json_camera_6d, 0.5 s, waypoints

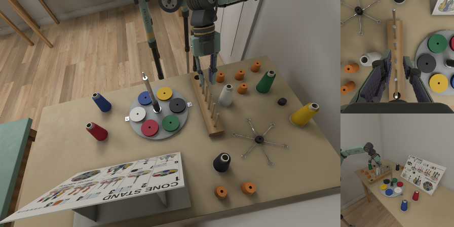R 131 -126 588, 18 79 58, -98 19 4, 24. Base. Camera 646, -13 -48 -87
{"arm": {"position": [0.131, -0.126, 0.588], "rotation": [0.085, 0.579, -0.811, -0.980, 0.195, 0.036], "gripper": 0.024}, "base": [0.000, 0.000, 0.000]}

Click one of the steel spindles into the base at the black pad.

{"arm": {"position": [0.138, -0.123, 0.592], "rotation": [0.110, 0.563, -0.819, -0.974, 0.224, 0.023], "gripper": 0.024}, "base": [0.000, 0.000, 0.000]}
